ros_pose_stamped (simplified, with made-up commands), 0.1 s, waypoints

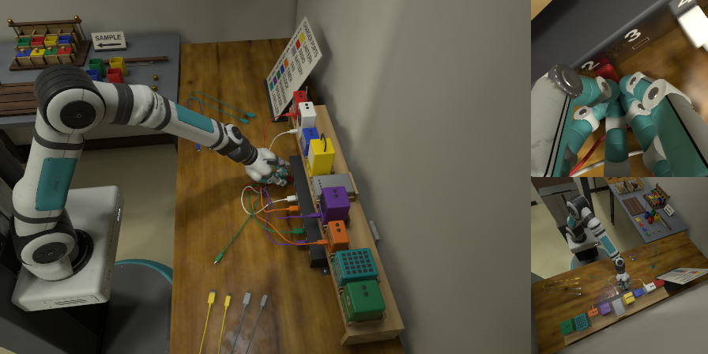R 652 223 24, 63 1 -78, -78 -1 -63, 2, tips 0 -14 143, 13 -4 150, 7 2 150, -6 2 150, -14 -3 149. Base. Camera 509 -465 906, 8 62 -78, 99 -12 1
pose: {position: {x: 0.6521, y: 0.2234, z: 0.0241}, orientation: {x: -0.671, y: 0.662, z: -0.235, w: 0.236}}
gripper: {position: 0.0024}
thumb: {thumb_x: 0.0000, thumb_y: -0.0135, thumb_z: 0.1425}
index: {index_x: 0.0133, index_y: -0.0045, index_z: 0.1502}
middle: {middle_x: 0.0072, middle_y: 0.0024, middle_z: 0.1501}
ring: {ring_x: -0.0062, ring_y: 0.0023, ring_z: 0.1499}
little: {little_x: -0.0137, little_y: -0.0035, little_z: 0.1495}
base: {forward: 0.0000, left: 0.0000, turn_left: 0.000}

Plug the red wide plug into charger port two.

pose: {position: {x: 0.6601, y: 0.2234, z: 0.0239}, orientation: {x: -0.671, y: 0.662, z: -0.235, w: 0.237}}
gripper: {position: 0.0076}
thumb: {thumb_x: 0.0000, thumb_y: -0.0164, thumb_z: 0.1440}
index: {index_x: -0.0060, index_y: 0.0022, index_z: 0.1401}
middle: {middle_x: -0.0063, middle_y: -0.0086, middle_z: 0.1414}
ring: {ring_x: 0.0064, ring_y: -0.0087, ring_z: 0.1413}
little: {little_x: 0.0037, little_y: 0.0009, little_z: 0.1397}
base: {forward: 0.0004, left: 0.0001, turn_left: 0.000}
